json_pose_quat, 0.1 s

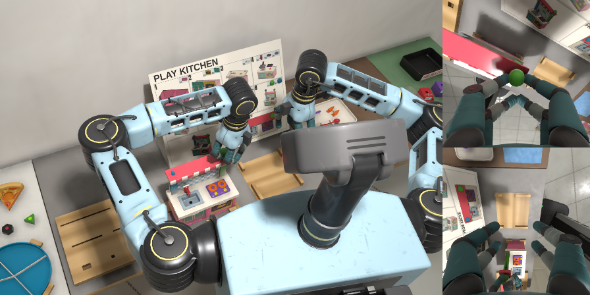R 453 -124 221, -1 0 -100, -96 -29 1, 51, tips 19 -34 130, 19 34 131, -19 34 131, -19 -34 131. L 421 47 185, 0 1 -100, 66 -75 0, 18, tips 19 17 130, 19 -16 130, -19 -5 126, -19 7 127. Base. Camera -221 255 1109, 58 -16 -80, -18 -98 7
{"right": {"position": [0.453, -0.124, 0.221], "rotation": [0.001, 0.803, -0.596, -0.004], "gripper": 0.051, "thumb": [0.019, -0.034, 0.130], "index": [0.019, 0.034, 0.131], "middle": [-0.019, 0.034, 0.131], "ring": [-0.019, -0.034, 0.131]}, "left": {"position": [0.421, 0.047, 0.185], "rotation": [0.003, -0.936, -0.353, -0.001], "gripper": 0.018, "thumb": [0.019, 0.017, 0.130], "index": [0.019, -0.016, 0.130], "middle": [-0.019, -0.005, 0.126], "ring": [-0.019, 0.007, 0.127]}, "base": [0.000, 0.000, 0.000]}

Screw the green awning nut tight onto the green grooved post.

{"right": {"gripper": 0.052, "index": [0.019, 0.035, 0.131], "middle": [-0.019, 0.035, 0.131], "ring": [-0.019, -0.035, 0.131]}, "left": {"position": [0.419, 0.049, 0.185], "rotation": [0.000, -0.963, -0.270, 0.003], "gripper": 0.005, "thumb": [0.019, 0.018, 0.130], "index": [0.019, -0.017, 0.130], "middle": [-0.019, -0.006, 0.126], "ring": [-0.019, 0.008, 0.127]}}
